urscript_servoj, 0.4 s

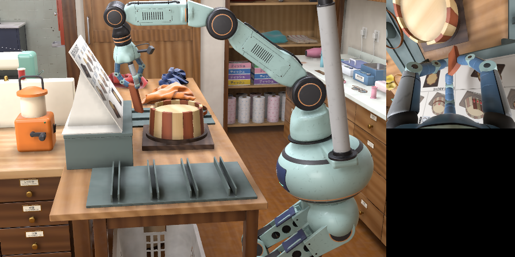R joints -1 35 45 -12 100 -47, 558 -41 243, -19 -20 -96, 65 71 -27, 30, tips 0 -18 143, 24 9 145, -23 10 146. Torso joints 180. Base. Camera 366 1737 633, -1 -95 -30, -100 1 0
servoj([-0.0164, 0.6182, 0.7855, -0.2052, 1.7396, -0.8262])
rq_move(201)
set_thumb([0.000, -0.018, 0.143])
set_index([0.024, 0.009, 0.145])
set_middle([-0.023, 0.010, 0.146])
set_torso([0.180])
set_base([0.000, 0.000, 0.0000])

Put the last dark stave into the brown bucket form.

servoj([0.1619, 0.6294, 0.8220, -0.0545, 1.6681, -0.4699])
rq_move(228)
set_index([0.013, 0.008, 0.142])
set_middle([-0.012, 0.007, 0.142])
set_base([0.000, 0.000, -0.0001])
